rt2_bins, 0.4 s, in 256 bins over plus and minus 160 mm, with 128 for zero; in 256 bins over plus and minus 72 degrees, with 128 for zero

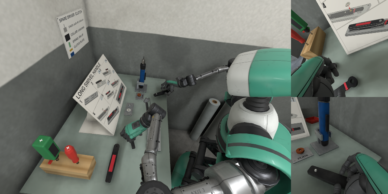R 525 -247 33, 30 39 -87, 84 -54 4, 13, tips 17 27 107, 18 65 108, 6 45 62, -10 43 56, -22 41 51. L 523 186 35, 1 0 -100, -72 -69 0, 18, tips 17 -23 106, 17 -69 108, 6 -43 75, -10 -40 66, -22 -39 60. Base. Camera 327 508 661, 30 -68 -67, -87 -48 9

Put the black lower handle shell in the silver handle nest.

0 103 200 132 128 128 158 255 128 128 128 128 128 128 128 128 128 128 128 128 128 128 128 128 128 118 128 128 129 217 128 125 127 128 130 127 128 128 127 128 128 127 128 128 128 128 128 128
